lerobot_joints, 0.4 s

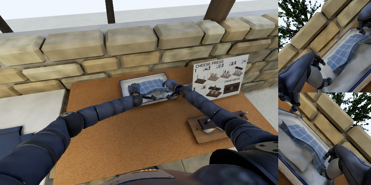R joints 23 38 -39 67 44 -14 -2, 630 -316 46, 34 3 -94, 90 28 33, 18, tips 15 24 124, 15 70 125, 7 44 75, -10 41 66, -21 39 60. L joints 50 0 -90 63 -6 -59 85, 605 -83 83, 32 3 -95, -94 14 -31, 29, tips 15 -16 124, 15 -78 125, 6 -43 74, -10 -40 66, -22 -39 60. Torso joints 911. Base. Camera 122 -15 753, 58 -11 -81, -19 -98 0
{"right_j1.pos": 23.2, "right_j2.pos": 37.8, "right_j3.pos": -39.1, "right_j4.pos": 67.3, "right_j5.pos": 44.0, "right_j6.pos": -14.3, "right_j7.pos": -2.2, "right_grip.pos": 18, "right_thumb_x.pos": 15.0, "right_thumb_y.pos": 24.3, "right_thumb_z.pos": 124.2, "right_index_x.pos": 15.1, "right_index_y.pos": 69.8, "right_index_z.pos": 125.5, "right_middle_x.pos": 6.7, "right_middle_y.pos": 43.9, "right_middle_z.pos": 74.5, "right_ring_x.pos": -9.6, "right_ring_y.pos": 40.5, "right_ring_z.pos": 66.3, "right_little_x.pos": -21.3, "right_little_y.pos": 39.1, "right_little_z.pos": 59.6, "left_j1.pos": 50.0, "left_j2.pos": 0.5, "left_j3.pos": -89.8, "left_j4.pos": 63.1, "left_j5.pos": -6.3, "left_j6.pos": -59.3, "left_j7.pos": 85.3, "left_grip.pos": 30, "left_thumb_x.pos": 15.1, "left_thumb_y.pos": -16.4, "left_thumb_z.pos": 124.3, "left_index_x.pos": 15.0, "left_index_y.pos": -77.7, "left_index_z.pos": 125.2, "left_middle_x.pos": 6.1, "left_middle_y.pos": -43.3, "left_middle_z.pos": 73.9, "left_ring_x.pos": -10.2, "left_ring_y.pos": -39.8, "left_ring_z.pos": 66.5, "left_little_x.pos": -21.5, "left_little_y.pos": -39.5, "left_little_z.pos": 59.7, "t1.pos": 910.8, "forward.pos": 0.0, "left.pos": 0.0, "turn_left.pos": 0.0}

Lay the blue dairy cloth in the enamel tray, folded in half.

{"right_j1.pos": 23.1, "right_j2.pos": 37.8, "right_j3.pos": -39.1, "right_j4.pos": 67.4, "right_j5.pos": 44.0, "right_j6.pos": -14.3, "right_j7.pos": -2.2, "right_grip.pos": 18, "right_thumb_x.pos": 15.0, "right_thumb_y.pos": 24.4, "right_thumb_z.pos": 124.3, "right_index_x.pos": 14.6, "right_index_y.pos": 70.2, "right_index_z.pos": 125.3, "right_middle_x.pos": 6.6, "right_middle_y.pos": 44.0, "right_middle_z.pos": 74.7, "right_ring_x.pos": -9.6, "right_ring_y.pos": 40.6, "right_ring_z.pos": 66.4, "right_little_x.pos": -21.1, "right_little_y.pos": 39.1, "right_little_z.pos": 59.7, "left_j1.pos": 53.6, "left_j2.pos": 17.2, "left_j3.pos": -86.8, "left_j4.pos": 84.3, "left_j5.pos": 5.0, "left_j6.pos": -63.8, "left_j7.pos": 77.8, "left_grip.pos": 33, "left_thumb_x.pos": 15.2, "left_thumb_y.pos": -14.3, "left_thumb_z.pos": 124.3, "left_index_x.pos": 15.0, "left_index_y.pos": -79.2, "left_index_z.pos": 125.1, "left_middle_x.pos": 6.0, "left_middle_y.pos": -43.3, "left_middle_z.pos": 74.0, "left_ring_x.pos": -10.2, "left_ring_y.pos": -39.8, "left_ring_z.pos": 66.4, "left_little_x.pos": -21.3, "left_little_y.pos": -39.5, "left_little_z.pos": 59.8, "t1.pos": 911.0, "forward.pos": 0.0, "left.pos": 0.0, "turn_left.pos": 0.0}
